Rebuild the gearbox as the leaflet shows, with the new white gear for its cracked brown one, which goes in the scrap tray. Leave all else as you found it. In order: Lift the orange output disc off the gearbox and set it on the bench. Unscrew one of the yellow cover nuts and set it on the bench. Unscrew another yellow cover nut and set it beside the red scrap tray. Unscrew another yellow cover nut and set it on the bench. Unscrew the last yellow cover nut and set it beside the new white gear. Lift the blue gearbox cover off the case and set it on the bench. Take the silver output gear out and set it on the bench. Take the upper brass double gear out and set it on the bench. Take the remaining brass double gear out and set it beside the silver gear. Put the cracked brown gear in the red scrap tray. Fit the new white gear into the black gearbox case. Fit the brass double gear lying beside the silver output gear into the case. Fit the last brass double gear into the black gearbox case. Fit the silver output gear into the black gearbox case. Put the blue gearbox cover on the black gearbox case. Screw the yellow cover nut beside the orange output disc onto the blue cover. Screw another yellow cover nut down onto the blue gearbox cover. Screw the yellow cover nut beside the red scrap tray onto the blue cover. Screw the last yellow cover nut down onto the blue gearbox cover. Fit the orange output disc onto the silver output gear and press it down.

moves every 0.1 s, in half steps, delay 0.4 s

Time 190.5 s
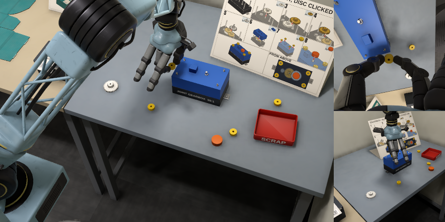C553 R482781506500600501419501441020t500476675i530626656m500519678r470626655e453647414

R444506485498586500500e446472520
R442510486498586500500e444474522
R442512486500586500500
R444516485500586500500
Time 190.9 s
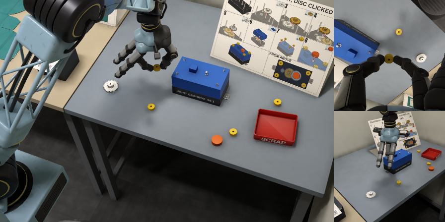C553 R470781503500600501400500502020t500476675i530626656m500519678r470626655e440638418

R445520487500586502500
R447522488500584502500
R450526486500584500500
R452530487500584500500
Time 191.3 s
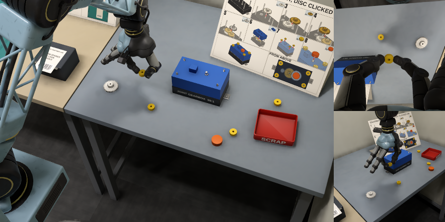C553 R457784500501600500422501562020t500476675i530626656m500519678r470626655e428633423

R453534489500582500500
R459538490500584500500
R461544491500586500500
R467550492500588500500
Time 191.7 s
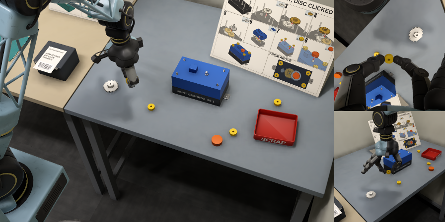C553 R446789497500600500474500597020t500476675i530626656m500519678r470626655e419631429

R471556491500592500500
R479560495500594498500
R484564496500594498500
R492558500500578498500
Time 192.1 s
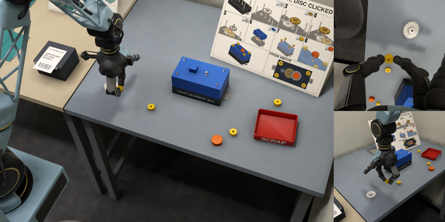C553 R438799495500600500537501593020t500476675i530626656m500519678r470626655e413632438

R498544500500540500500
R500528498
R500514500
hold
